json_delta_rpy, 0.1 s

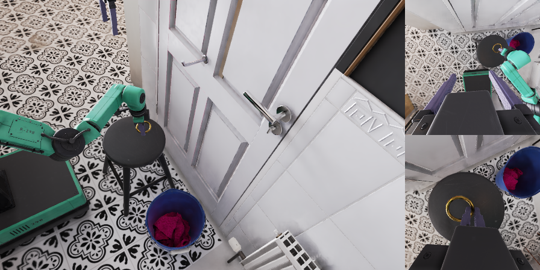R 547 -190 536, 10 -3 -99, -48 -88 -2, 8. L 540 28 923, 0 0 -100, 0 -100 0, 80. Camera 271 -812 1457, 44 42 -80, 82 -56 15

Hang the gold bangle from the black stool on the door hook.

{"right": {"position": {"x": 3.7, "y": -6.0, "z": 21.9}, "rotation": {"roll": -0.9, "pitch": -3.4, "yaw": 1.5}, "grip": 0.00}}
